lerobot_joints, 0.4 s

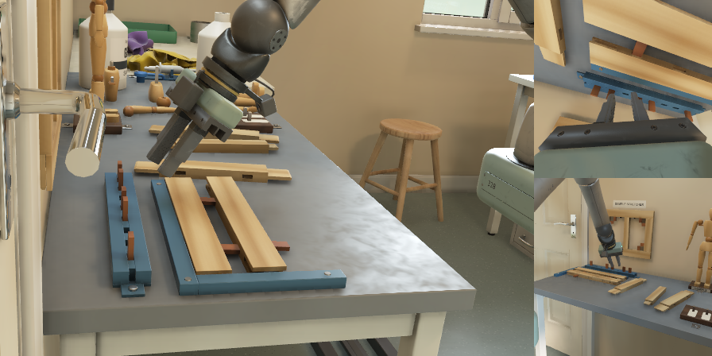R joints 10 40 15 100 -45 12 18, 696 10 848, 54 1 -84, -32 92 -20, 28. Torso joints 456. Camera 799 856 1121, -27 -91 -32, -96 26 9
{"j1.pos": 10.4, "j2.pos": 39.6, "j3.pos": 15.3, "j4.pos": 99.6, "j5.pos": -45.2, "j6.pos": 12.1, "j7.pos": 18.1, "grip.pos": 25, "t1.pos": 456.3}

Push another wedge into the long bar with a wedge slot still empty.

{"j1.pos": 8.2, "j2.pos": 44.1, "j3.pos": 10.0, "j4.pos": 94.1, "j5.pos": -36.4, "j6.pos": 8.7, "j7.pos": 31.0, "grip.pos": 25, "t1.pos": 456.3}
